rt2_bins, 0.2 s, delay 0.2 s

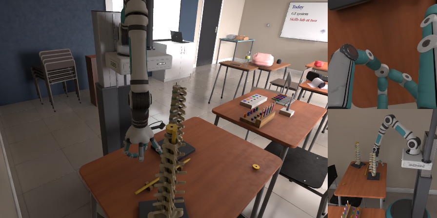R 493 -183 50, 0 0 -100, 50 -86 0, 20, tips 0 -18 132, 99 -33 140, 10 14 132, -11 15 132, -93 -30 143. Base. Camera 1040 -484 574, -72 54 -44, 58 81 5

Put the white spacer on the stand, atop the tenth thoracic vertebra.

0 128 128 167 128 128 128 247 128 128 128 128 128 128 128 128 128 128 128 128 128 128 128 128 128 128
